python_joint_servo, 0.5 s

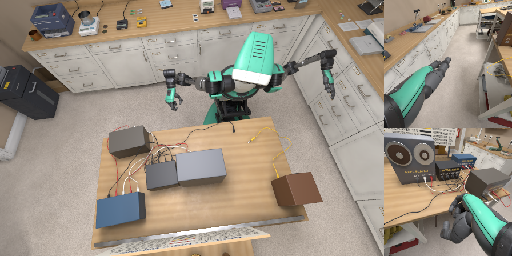R joints 144 140 -63 130 108 -100 38, 246 -463 141, 27 41 -87, 82 -58 -2, 14, tips 17 26 107, 17 68 107, 6 43 74, -10 40 66, -21 39 60. L joints 146 136 -63 131 108 -102 41, 253 450 151, 26 -39 -88, -83 -56 0, 28, tips 62 -100 76, 25 -139 102, 4 -146 109, -18 -138 105, -38 -114 93. Torso joints 105. Base. Camera 870 -391 1110, -43 0 -90, 10 99 -5
right.servo_j([2.512, 2.443, -1.103, 2.273, 1.882, -1.748, 0.670])
right.gripper.move(0.014)
right.move_thumb(0.017, 0.026, 0.107)
right.move_index(0.017, 0.068, 0.107)
right.move_middle(0.006, 0.043, 0.074)
right.move_ring(-0.010, 0.040, 0.066)
right.move_little(-0.021, 0.039, 0.060)
left.servo_j([2.553, 2.382, -1.096, 2.293, 1.879, -1.784, 0.722])
left.gripper.move(0.028)
left.move_thumb(0.062, -0.100, 0.076)
left.move_index(0.025, -0.139, 0.102)
left.move_middle(0.004, -0.146, 0.109)
left.move_ring(-0.018, -0.138, 0.105)
left.move_little(-0.038, -0.114, 0.093)
torso.move(0.105)
base.move(0.000, 0.000, 0.000)

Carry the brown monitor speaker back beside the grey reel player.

right.gripper.move(0.013)
right.move_thumb(0.058, 0.058, 0.102)
right.move_index(0.017, 0.112, 0.113)
right.move_middle(0.004, 0.071, 0.114)
right.move_ring(-0.011, 0.050, 0.096)
right.move_little(-0.023, 0.042, 0.074)
left.gripper.move(0.030)
left.move_thumb(0.056, -0.103, 0.074)
left.move_index(0.027, -0.144, 0.097)
left.move_middle(0.004, -0.154, 0.102)
left.move_ring(-0.018, -0.145, 0.098)
left.move_little(-0.040, -0.123, 0.085)
